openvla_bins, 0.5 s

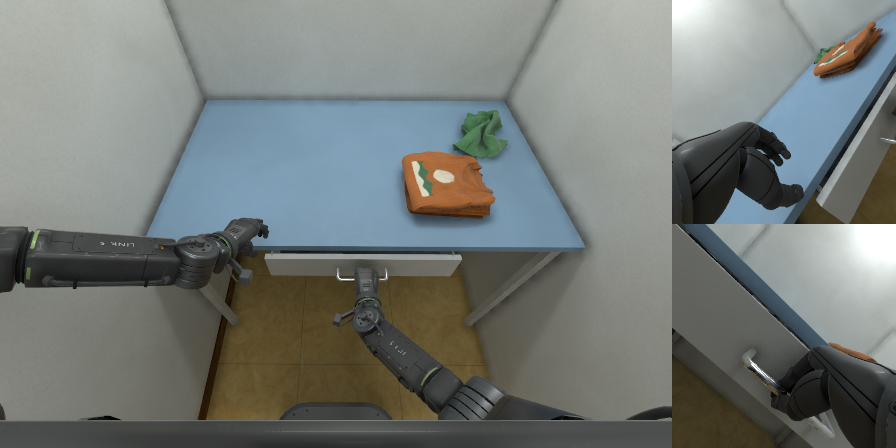R 66 156 861, 0 9 100, 0 -100 9, 0, tips 12 32 104, 18 38 104, 5 37 102, -10 38 100, -22 45 91. L -179 45 689, 9 36 93, -33 89 -32, 33, tips 13 -16 105, 18 -62 105, 3 -62 105, -11 -62 102, -24 -63 92. Base. Head 0 54. Camera 1499, 0 -58 -81

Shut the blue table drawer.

128 122 132 128 128 128 0 128 128 128 128 128 128 128 128 128 128 128 128 128 128 128 128 128 128 128 128 128 105 128 128 128 128 128 128 128 128 128 128 128 128 128 128 128 128 128 128 128 128
